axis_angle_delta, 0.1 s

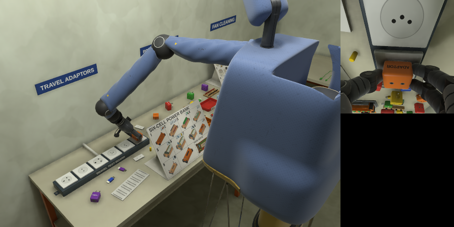R 792 -4 78, 2 -55 -83, 100 0 2, 43, tips 0 -33 176, 15 33 178, -15 33 178. Base. Camera -358 866 1134, 59 -60 -54, -72 -69 -1

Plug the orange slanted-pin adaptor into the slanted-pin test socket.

position: 0.0 0.0 0.0; rotation: 0.25 0.96 0.10 0.9; gripper: 4.3; thumb: 0.0 -0.2 0.0; index: 0.0 0.1 0.0; middle: 0.0 0.1 0.0
base: 0.0 0.0 0.0
